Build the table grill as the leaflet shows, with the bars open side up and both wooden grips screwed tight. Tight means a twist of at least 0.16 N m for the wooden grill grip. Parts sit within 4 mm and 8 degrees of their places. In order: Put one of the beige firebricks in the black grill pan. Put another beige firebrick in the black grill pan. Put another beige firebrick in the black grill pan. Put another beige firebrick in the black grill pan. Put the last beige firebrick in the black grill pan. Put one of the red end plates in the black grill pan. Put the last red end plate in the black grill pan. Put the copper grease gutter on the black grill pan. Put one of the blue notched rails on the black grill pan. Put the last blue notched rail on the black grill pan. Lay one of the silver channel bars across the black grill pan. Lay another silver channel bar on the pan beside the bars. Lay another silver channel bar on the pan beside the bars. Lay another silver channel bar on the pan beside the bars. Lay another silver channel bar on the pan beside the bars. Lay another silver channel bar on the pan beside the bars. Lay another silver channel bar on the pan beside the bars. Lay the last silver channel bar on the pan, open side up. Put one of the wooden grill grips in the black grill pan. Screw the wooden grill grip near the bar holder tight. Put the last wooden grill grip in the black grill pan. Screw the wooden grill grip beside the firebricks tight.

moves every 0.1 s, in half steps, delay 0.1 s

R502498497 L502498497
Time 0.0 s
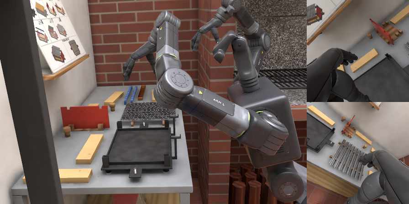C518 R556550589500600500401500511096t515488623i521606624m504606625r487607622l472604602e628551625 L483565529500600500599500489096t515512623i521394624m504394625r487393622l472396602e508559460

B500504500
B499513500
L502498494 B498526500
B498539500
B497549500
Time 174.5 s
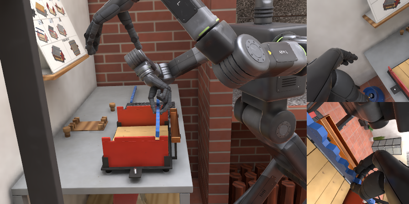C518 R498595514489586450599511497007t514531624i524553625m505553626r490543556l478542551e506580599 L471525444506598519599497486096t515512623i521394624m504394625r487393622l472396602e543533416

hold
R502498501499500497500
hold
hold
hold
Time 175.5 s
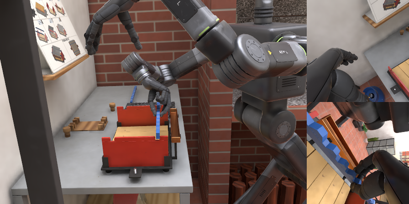C518 R498599514495586449600503496007t514531624i524553625m505553626r490543556l478542551e507582599 L471525444506598519599497486096t515512623i521394624m504394625r487393622l472396602e543533416

R503520499
R502516501
R502510501
hold
hold
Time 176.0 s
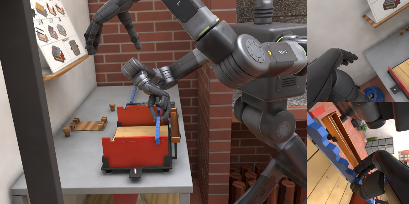C518 R498603514496585448600502495007t514531624i524553625m505553626r490543556l478542551e509585600 L471525444506598519599497486096t515512623i521394624m504394625r487393622l472396602e543533416

Rt502518494m500490494
hold
R502498501
hold
R502500501t501514496i498493497m500493496
Rt500505499i499497499m500497499
Rt500499500i500501500m500501500
Rt500499500i500501500m500501500
Rt500498500i500502500m500502500
Rt500498500i500502500m500502500
Rt501495500i500507500m500507500r500499501l500499501
Rt501491500i500514500m500514500r500499502
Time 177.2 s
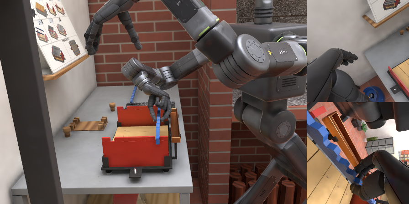C518 R498603514496586448600502495012t514528624i524556625m505556626r490543556l478542551e509585600 L471525444506598519599497486096t515512623i521394624m504394625r487393622l472396602e543533416

Rt501487500i500517500m500518500r500498506l501498505
Rt500488500i500516500m501516500r500499505l501499504
Rt500494500i500510500l501498504
Rt500499500r500500502l500500504
Rr500500502l500500504
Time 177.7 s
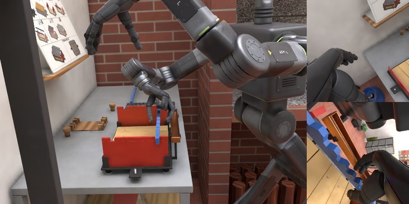C518 R498603514496586448600502495048t515514624i524577625m506577626r490541562l479539556e509585600 L471525444506598519599497486096t515512623i521394624m504394625r487393622l472396602e543533416

Rt500501500r500500502l500500502
Rt500501500r500500502l501500501
Rr500500502
Rr500500502
R503492499
R503484499
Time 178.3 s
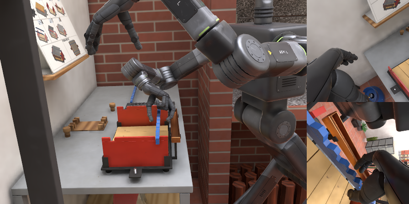C518 R498603514496586448600502495048t515515624i524578625m506578626r490540566l479539559e509585600 L471525444506598519599497486096t515512623i521394624m504394625r487393622l472396602e543533416

R502474501
R502470501
R502472501
R503480499
R502488501
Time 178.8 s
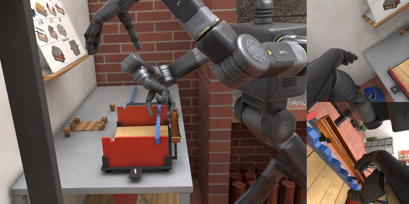C518 R498598514496585448600502495048t515515624i524578625m506578626r490540566l479539559e507583599 L471525444506598519599497486096t515512623i521394624m504394625r487393622l472396602e543533416

R502494501
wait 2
Re501506491
Re509526478
Re516542463
Re522548455
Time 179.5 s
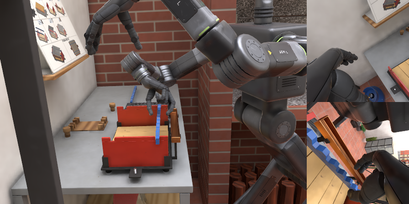C518 R498597514496585448600502496048t515515624i524578625m506578626r490540566l479539559e509587596 L471525444506598519599497486096t515512623i521394624m504394625r487393622l472396602e543533416

R503498499e521544452
Re517534459
hold
hold
hold
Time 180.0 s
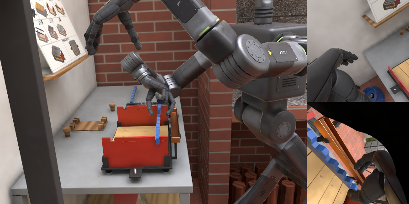C518 R498597514496585448600502495048t515515624i524578625m506578626r490540566l479539559e512594589 L471525444506598519599497486096t515512623i521394624m504394625r487393622l472396602e543533416

R506490502501508498500e497492512
R511480502504518498500e494482529
R519466500504534498500e492472547
R526454500505548496500e493474548
R531442500504558493500
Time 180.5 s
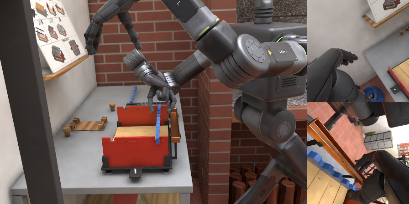C518 R500592514489587452598501479048t515515624i524578625m506578626r490540566l479539559e511589596 L471525444506598519599497486096t515512623i521394624m504394625r487393622l472396602e543533416

R532438501504566493500
R520446513504568493500
R502462527504570490500
R475482551502570489500
R452502572501570491500
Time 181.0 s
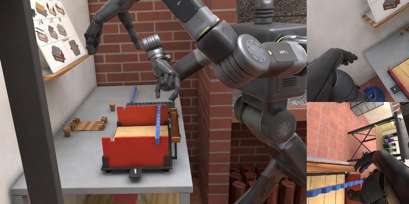C518 R503581518471590467571497430048t515515624i524578625m506578626r490540566l479539559e513586607 L471525444506598519599497486096t515512623i521394624m504394625r487393622l472396602e543533416

R433518588501570491500
R423526596499570490500e564498585
R419530598498568492500e568498576
R419532598498568492500
R419530598498570492500
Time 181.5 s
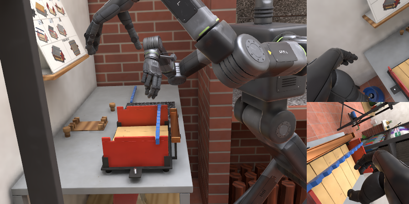C518 R487586539465592484524493403048t515515624i524578625m506578626r490540566l479539559e525585624 L471525444506598519599497486096t515512623i521394624m504394625r487393622l472396602e543533416

R418530597497570493500
R416530599496570495500
R416530599494570494500e536508518
R415530600494570494500e526514507
R416532599493570496500
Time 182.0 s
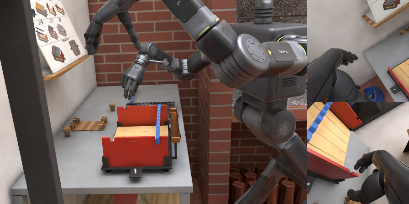C518 R464594567468595503459489409048t515515624i524578625m506578626r490540566l479539559e538585635 L471525444506598519599497486096t515512623i521394624m504394625r487393622l472396602e543533416

R416532599494570498500
R416532599494570498500
R416530599493570500500
R418530597491570499500
R416530599492570502500
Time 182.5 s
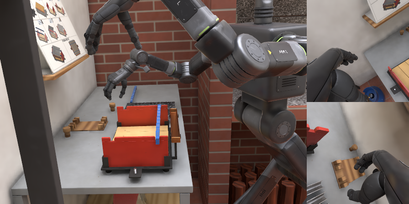C518 R443602592476596513415486449048t515515624i524578625m506578626r490540566l479539559e538588631 L471525445506598519599497486096t515512623i521394624m504394625r487393622l472396602e543533416

R415530598492572502500
R416530596493570503500
R419530595495570504500
R426524595494566506500
R436512594496560507500
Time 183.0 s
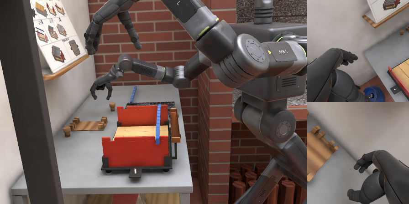C518 R424610615484597517401483502048t515515624i524578625m506578626r490540566l479539559e529590623 L471525445506598519599497486096t515512623i521394624m504394625r487393622l472396602e543533416

R461486591497548505500
R489460588500536504500
R519432586501522503500
R539414584501512503500
R552404582500506500500
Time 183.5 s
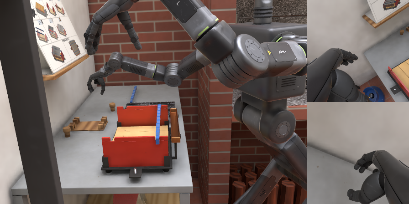C518 R417603641487597520410480539048t515515624i524578625m506578626r490540566l479539559e522583622 L470525445506598519599497486096t515512623i521394624m504394625r487393622l472396602e543533416

R554402584500504500500
R554400584500504500500
R554402584500504500500
R555402582500504500500
R554400584500504500500
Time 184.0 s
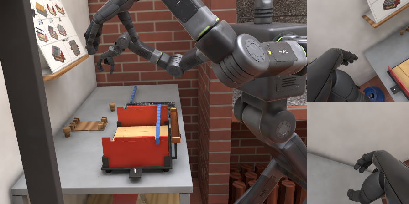C518 R430579662487597520412480543048t515515624i524578625m506578626r490540566l479539559e527573635 L471525445506598519599497486096t515512623i521394624m504394625r487393622l472396602e543533416

R554402584500504500500
R554402584500504500500
R554418579
R551440573
R546486558500494500500
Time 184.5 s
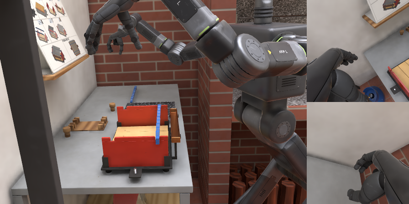C518 R443558683488597520413480545048t515515624i524578625m506578626r490540566l479539559e530559642 L471525445506598519599497486096t515512623i521394624m504394625r487393622l472396602e543533416

R539532543501488498500
R533582530501482498500
R531614522503478499500
R530632519504476498500
R532632518504476498500
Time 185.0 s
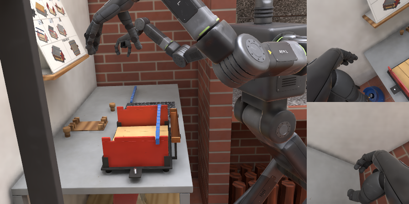C518 R450570692486597519408480535048t515515624i524578625m506578626r490540566l479539559e536568643 L471525445506598519599497486096t515512623i521394624m504394625r487393622l472396602e543533416

R530628516502476497500
R530630516502476497500
R530630516504476498500
R528626515503476499500
R523610512503480499500
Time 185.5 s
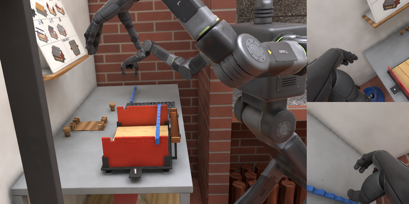C518 R458607697484597518402482512048t515515624i524578625m506578626r490540566l479539559e545585637 L471525445506598519599497486096t515512623i521394624m504394625r487393622l472396602e543533416

R516588508503486499500
R511558502503492499500
R507534500
hold
R503502499
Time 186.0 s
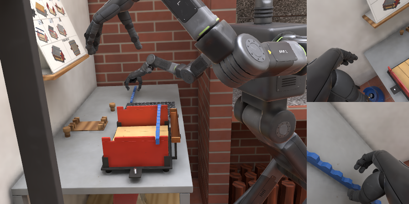C518 R461624699483597518402482503048t515515624i524578625m506578626r490540566l479539559e545587636 L471525445506598519599497486096t515512623i521394624m504394625r487393622l472396602e543533416

R501496498500500500500
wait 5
R502496497
hold
hold
hold
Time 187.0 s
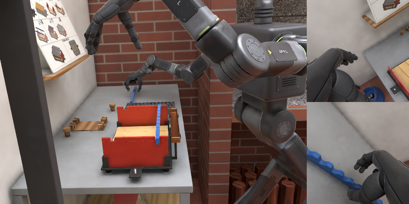C518 R461624699483597518402482503048t515515624i524578625m506578626r490540566l479539559e545588636 L471525445506598519599497486096t515512623i521394624m504394625r487393622l472396602e543533416

R501502498
R499510497
R498522496
R499528494
R500526496500498500500
R500518496
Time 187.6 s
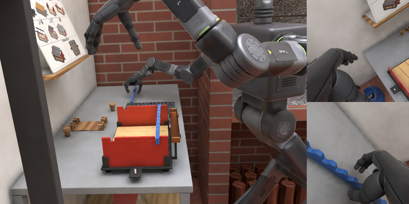C518 R460628698483597518402482503048t515515624i524578625m506578626r490540566l479539559e544588635 L471525445506598519599497486096t515512623i521394624m504394625r487393622l472396602e543533416

hold
hold
R501498498
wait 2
Rt500505500i500495500m500494500
hold
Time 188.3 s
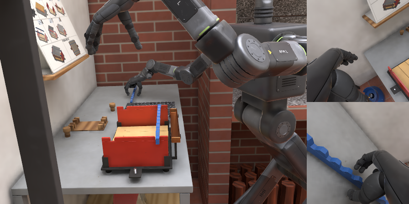C518 R460631698483597518402482502048t515515624i524578625m506578626r490540566l479539559e544588635 L471525445506598519599497486096t515512623i521394624m504394625r487393622l472396602e543533416

Rt500505500i500495500m500494500
Rt500504500i500495500m500494500
Rt500504500i500495500m500494500
Rt500504500i500495500m500494500
Rt500504500i500495500m500494500
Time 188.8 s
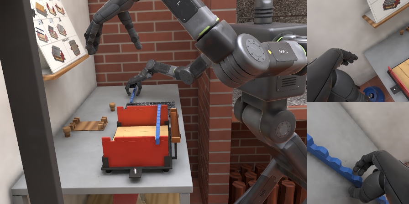C518 R460631698483597518402482502032t515522624i524570625m506568626r490540566l479539559e544588635 L471525445506598519599497486096t515512623i521394624m504394625r487393622l472396602e543533416

Rt500504500i500495500m500494500
Rt500504500i500495500m500494500
Rt500505500i500495500m500494500
Rt500505500i500495500m500494500
Rt500505500i500494500m500494499
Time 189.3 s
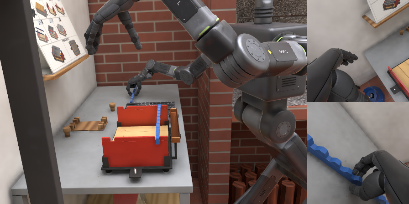C518 R460631698483597518402482502017t515528624i524562626m506559626r490540566l479539559e544588635 L471525445506598519599497486096t515512623i521394624m504394625r487393622l472396602e543533416

Rt500505500i500494500m500494499
Rt500500499i500494500m500499499
Rt500500499i500494499
Rt500507498i499498499m500496498
Rt501515497i498496498m500493497r500500498l500500498
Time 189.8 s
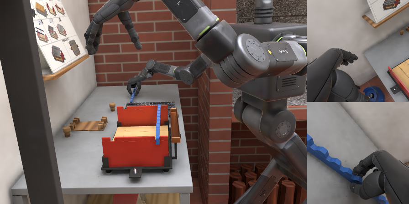C518 R460631698483597518402482502010t515530624i524554626m506555626r490540566l479539559e544588635 L471525445506598519599497486096t515512623i521394624m504394625r487393622l472396602e543533416

Rt502521494i498494497m499490496r500500497
Rt502521493i498492496r500500497l501500497
Rm499489495r500500497
Rr500500497l501501497
Rr500500497
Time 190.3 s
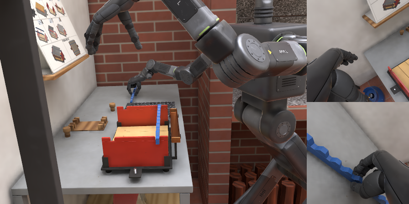C518 R460631698483597518402483502007t515533624i523555625m506555626r490540562l479539557e544588635 L471525445506598519599497486096t515512623i521394624m504394625r487393622l472396602e543533416

Rr500500497l500500498
Rr500501497l500500498
hold
hold
Rr500501498l500501498
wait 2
R501488498i499492497r499501499l500501499
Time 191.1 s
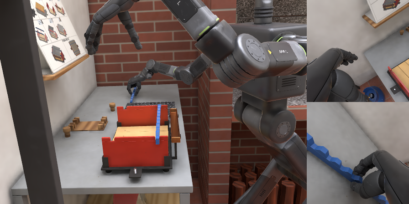C518 R460631698483597518402482502007t515533624i523555625m507555626r490542557l479541551e544588635 L471525445506598519599497486096t515512623i521394624m504394625r487393622l472396602e543533416

R501480498
R503470499
R504464498
R503464499
R503472499
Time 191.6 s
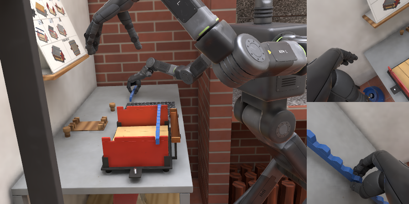C518 R460627698483597518402482502007t516533624i524555625m507555626r490543556l478542551e545588636 L471525445506598519599497486096t515512623i521394624m504394625r487393622l472396602e543533416

R503482499
hold
hold
hold
R491492487501506503500
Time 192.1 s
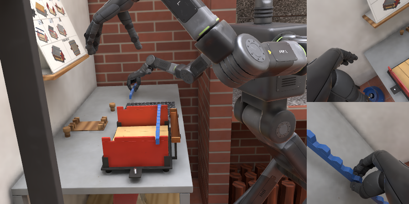C518 R460624698483597518402482502007t516533624i524555625m507554626r490543556l478542551e545587636 L471525445506598519599497486096t515512623i521394624m504394625r487393622l472396602e543533416

R477488476502516504500
R464476456503526507500
R458460438504536509500e492546452
R460440421505544510500e486554439
R468426409507550511500e477552428
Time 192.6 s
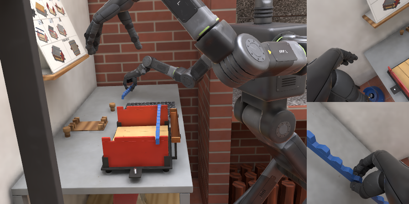C518 R453619689483596523405478521007t516533624i524555625m507554626r490543556l478542551e544597627 L471525445506598519599497486096t515512623i521394624m504394625r487393622l472396602e543533416

R476422402509556513500e466548419
R483424399511558512500e455538410
R484444402512558510500
R483466414511552509500
R483488433510540506500
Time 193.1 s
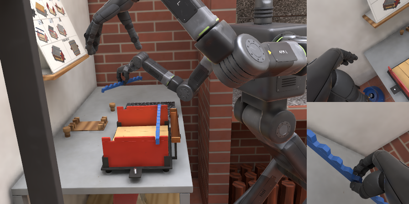C518 R448604668487592537424467556007t516533624i524555625m507554626r490543556l478542551e536605610 L471525444506598519599497486096t515512623i521394624m504394625r487393622l472396602e543533416

R487500456507526504500
R493504477
R501500491500504500500
hold
hold
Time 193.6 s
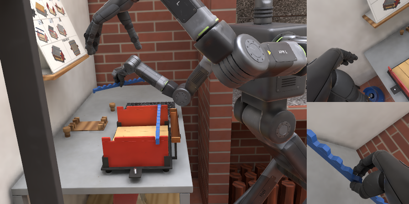C518 R445604659491590543439461569007t516533624i524555625m507554626r490543556l478542551e531606599 L470525445506598519599497486096t515512623i521394624m504394625r487393622l472396602e543533416

hold
R501496498 B501503497
B502513486
B504528472
B507541459
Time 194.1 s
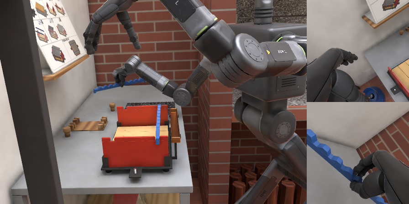C518 R447605660492590543440462570007t516533624i524555625m507554626r490543556l478542551e532606598 L469524446506598518599497484096t515512623i521394624m504394625r487393622l472396602e542533414

B510551449
B511556444
Rt500519493i498493497m498489494r500501500 B511558441
B511556442
B510549449
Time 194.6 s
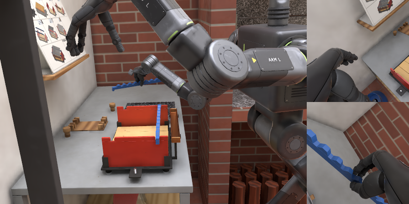C518 R478603656501590544454461580007t516533624i524555625m506554626r490543556l478542551e549606581 L459525440510598518594497466096t515512623i521394624m504394625r487393622l472396602e524533398

B508540459
Rm500491495 B505527473
B502514485
hold
hold
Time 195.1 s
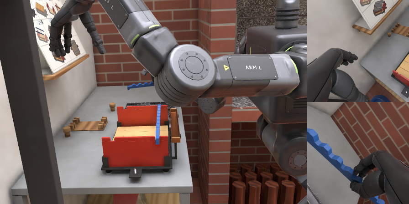C518 R498603651507590544465461585007t516532624i523555625m505553625r490543556l478542550e559606567 L450525440512598516588497453096t515512623i521394624m504394625r487393622l472396602e509533390

hold
Rt499520494i499493498
hold
hold
hold
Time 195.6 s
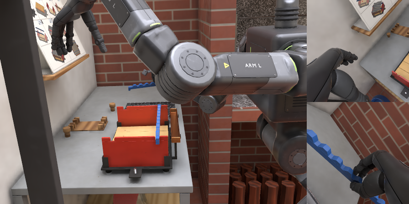C518 R498604652507590543465461585007t515532625i524555625m505553625r490543556l478542550e559606567 L451525441512598516588497453096t515512623i521394624m504394625r487393622l472396602e509533390

hold
hold
hold
R504482486500494500500
R507466474498488499500
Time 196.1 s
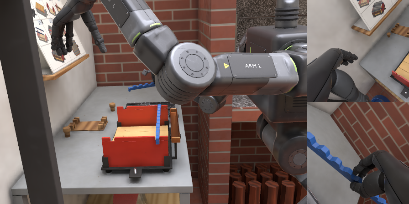C518 R498604652507590543465461585007t515532625i524555625m505553625r490543556l478542550e559606567 L451525442512598516588497453096t515512623i521394624m504394625r487393622l472396602e509533390

R513444456496478500500
R518426441494468498500
R519410425492458497500
R516408415490452496500
R501422404490446496500
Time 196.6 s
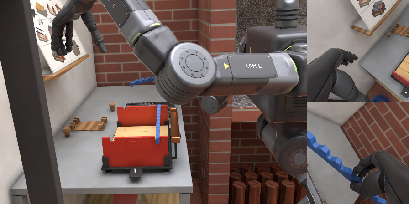C518 R501591641499591541447465577007t515532625i524555625m505554625r490543556l478542550e562607568 L451525442512598516588497453096t515512623i521394624m504394625r487393622l472396602e509533390

R485440396490442494500
R467460387489436491500t499520492i498493497m500491496
R458472383489434491500
R453480380490432489500
R452480377492432490500
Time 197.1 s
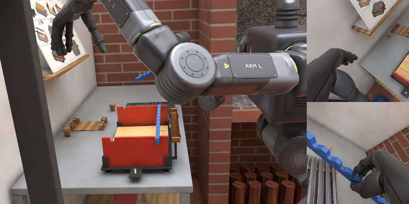C518 R495578612486595528412475540007t515533624i523555625m506554626r490543556l478542550e557603570 L451525442512598516588497453096t515512623i521394624m504394625r487393622l472396602e509533390

R461478378495440490500
R472472376495450492500e479476515
R489464375497462493500e499470542
R505458376496472495500e508460559
R516456373496482495500e501448562
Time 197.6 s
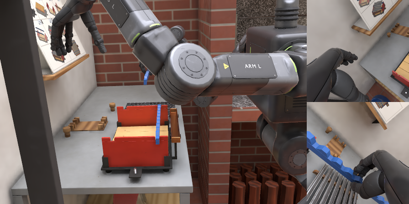C518 R487573585483597519402482502007t514533624i523555625m506554626r490543556l478542550e553599573 L450525442512598516588497453096t515512623i521394624m504394625r487393622l472396602e509533390

R521456374497486498500e489438555
R517460371497490498500e474432545
R509468378498492499500e461432528
R490490388e460442515
R470514398498502499500e461452506
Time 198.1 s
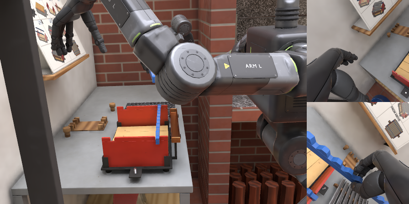C518 R490564552483597516402485490007t514533624i523555625m506554626r490543556l478542550e547581586 L451525442512598516588497453096t515512623i521394624m504394625r487393622l472396602e509533390

R447542408497506501500e467460500
R428558415496510502500e465476485
R423568420498512503500e459504460
R421572419498512503500e455524436
R423572420500512504500
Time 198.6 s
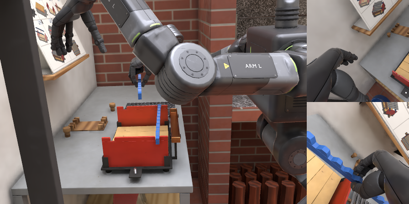C518 R477575532484597516401485495007t514533624i523555625m506554626r490543556l478542550e539576582 L451525442512598516588497453096t515512623i521394624m504394625r487393622l472396602e509533390

R425568424500512504500
R440562438500510504500
R454554452501508503500
R475540472501504503500t500519493m500489494
R489524488
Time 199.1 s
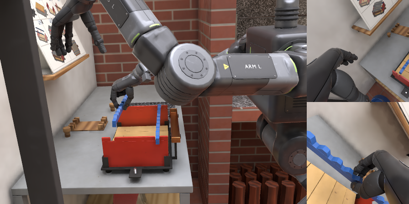C518 R460593515484597518401483504007t514533624i523555625m506554626r490543556l478542550e531584565 L451525441512598516588497453096t515512623i521394624m504394625r487393622l472396602e509533390

R497512498
hold
hold
R503496499
hold
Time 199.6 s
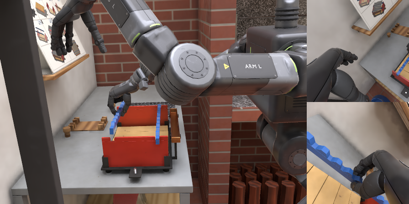C518 R459596514483597518402482504007t514533624i523555625m507554626r490543556l478542550e532585565 L451525441512598516588497453096t515512623i521394624m504394625r487393622l472396602e509533390

hold
hold
R503496502
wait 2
Rt501519494
hold
